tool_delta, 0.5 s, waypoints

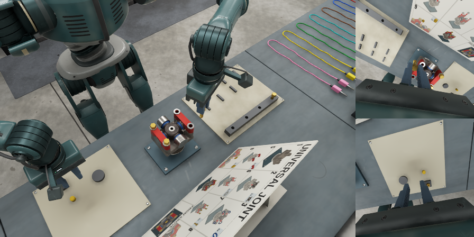R -270 599 209, 0 100 -1, -78 0 -63, 27. L 72 508 376, 1 100 1, -54 1 -84, 14. Base. Camera 716, 1 83 55, 100 -1 0

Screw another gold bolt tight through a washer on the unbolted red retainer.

R500500501501500500500 L484531511500500465495 B500500500
